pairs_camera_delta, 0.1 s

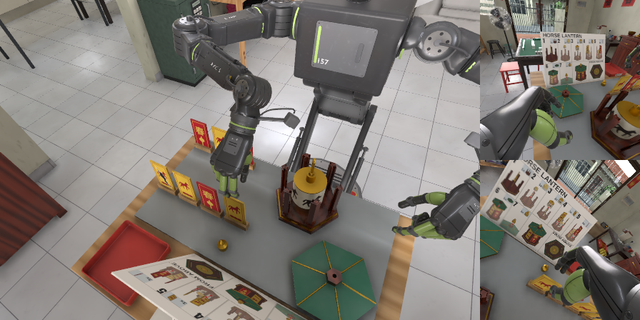R -4 61 657, 5 67 74, -51 65 -56, 32, tips 15 23 124, 24 70 125, 7 70 125, -10 40 66, -21 39 59. L 356 125 602, -50 26 83, 50 -69 52, 34, tips 15 -13 124, 15 -80 125, 6 -44 74, -10 -40 66, -21 -39 60. Base. Camera 732, -8 -64 -76

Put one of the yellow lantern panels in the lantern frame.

R: position x=-14 y=+20 z=+17 rotation rx=-0.3 ry=+0.0 rz=+0.2 grip=+1 thumb thumb_x=+0 thumb_y=+0 thumb_z=+0 middle middle_x=+0 middle_y=+0 middle_z=+0 ring ring_x=+0 ring_y=+0 ring_z=+0 little little_x=+0 little_y=+0 little_z=+0 | L: position x=+0 y=+0 z=+0 grip=+1 thumb thumb_x=+0 thumb_y=+0 thumb_z=+0 index index_x=+0 index_y=-1 index_z=+0 middle middle_x=+0 middle_y=+0 middle_z=+1 ring ring_x=+0 ring_y=+0 ring_z=+0 little little_x=+0 little_y=+0 little_z=+0 | base forward=+0 left=+0 turn_left=+0.0
